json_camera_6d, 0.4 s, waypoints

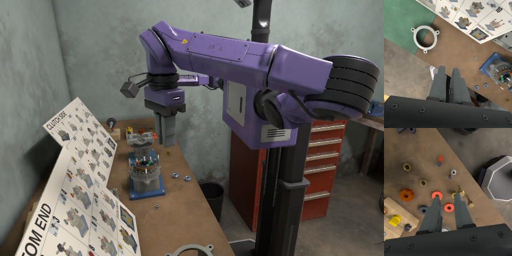R -190 -72 1433, 1 94 33, 96 8 -25, 25. L -61 28 559, 1 94 34, -63 -26 74, 13. Base. Camera 534, -1 -94 -34
{"right": {"position": [-0.190, -0.072, 1.433], "rotation": [0.264, -0.323, 0.909, 0.965, 0.082, -0.251], "gripper": 0.025}, "left": {"position": [-0.061, 0.028, 0.559], "rotation": [-0.780, 0.221, -0.586, -0.626, -0.260, 0.735], "gripper": 0.013}, "base": [0.000, 0.000, 0.000]}

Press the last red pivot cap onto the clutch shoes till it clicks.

{"right": {"position": [-0.171, -0.047, 1.522], "rotation": [0.600, -0.279, 0.750, 0.800, 0.199, -0.566], "gripper": 0.025}, "left": {"position": [-0.061, 0.028, 0.560], "rotation": [-0.771, 0.226, -0.595, -0.637, -0.256, 0.727], "gripper": 0.013}, "base": [0.000, 0.000, -0.001]}
